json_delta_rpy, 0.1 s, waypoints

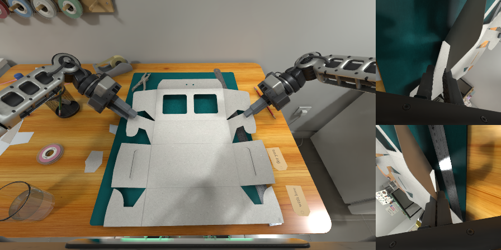R 448 -200 807, -31 71 -64, 3 -66 -75, 0. L 436 182 814, -27 -71 -65, -1 -67 74, 17. Base. Head 0 54. Camera 113 0 1214, 58 0 -81, 0 -100 0

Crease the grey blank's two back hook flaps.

{"right": {"position": {"x": 6.2, "y": -0.5, "z": -0.6}, "rotation": {"roll": 0.2, "pitch": -0.4, "yaw": -0.2}}, "left": {"position": {"x": 7.7, "y": -37.1, "z": 22.6}, "rotation": {"roll": 10.8, "pitch": -2.5, "yaw": 1.1}, "grip": 0.22}, "base": {"forward": -0.3, "left": 0.0, "turn_left": 0.0}, "head": {"pan": 0.2, "tilt": -0.1}}
